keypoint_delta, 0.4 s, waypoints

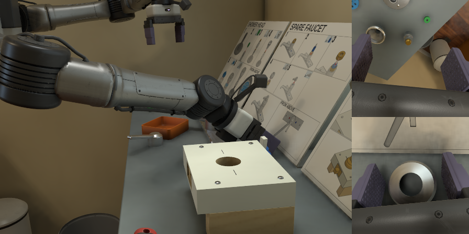R 176 269 767, 76 62 20, 26 0 -97, 77. L -35 67 1165, 4 100 -6, -85 0 -53, 94. Camera 294, -1 26 96, 100 4 0

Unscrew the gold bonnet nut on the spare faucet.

R500462503499500499495506499
